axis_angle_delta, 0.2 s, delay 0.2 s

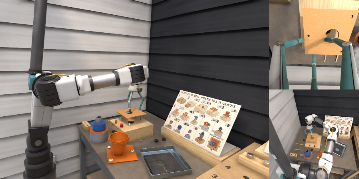R 641 19 160, 0 1 -100, -88 47 0, 79, tips 0 -46 199, 41 24 199, -38 22 200. Base. Camera -25 -962 579, 55 81 -22, 83 -56 4

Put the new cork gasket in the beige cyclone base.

position: 0.8 -2.0 -2.1; rotation: -0.98 0.20 0.00 0.6; gripper: 6.4; thumb: 0.0 0.8 -0.1; index: -0.9 -0.9 -0.2; middle: 0.4 -0.3 0.0
base: 0.0 0.0 0.0
